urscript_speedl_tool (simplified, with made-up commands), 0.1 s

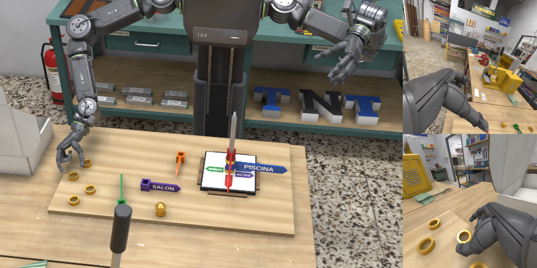R -396 1095 1142, 25 69 -68, -94 -1 -35, 37, tips 13 5 104, 13 73 105, 5 36 62, -9 34 55, -18 33 50. L 343 658 1084, -82 55 -15, -18 0 98, 81, tips 13 10 103, 18 -89 104, 3 -89 105, -11 -90 102, -24 -88 86. Base. Camera 1154, 2 64 77, 100 -3 0

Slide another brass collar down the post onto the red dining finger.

right: speedl(in_tool([-0.017, -0.001, 0.049, 0.00, 0.00, 0.00]), a=5)
right: rq_move(148)
right: set_thumb([-0.003, 0.034, 0.001])
right: set_index([-0.003, -0.034, -0.003])
right: set_middle([0.000, 0.000, 0.000])
right: set_ring([0.000, 0.000, 0.000])
right: set_little([0.000, 0.000, 0.000])
left: speedl(in_tool([0.000, 0.000, 0.000, 0.00, 0.00, 0.00]), a=5)
left: rq_move(0)
left: set_thumb([0.000, 0.000, 0.000])
left: set_index([0.000, 0.000, 0.000])
left: set_middle([0.000, 0.000, 0.000])
left: set_ring([0.000, 0.000, 0.000])
left: set_little([0.000, 0.000, 0.000])
set_base([0.000, 0.000, 0.00])
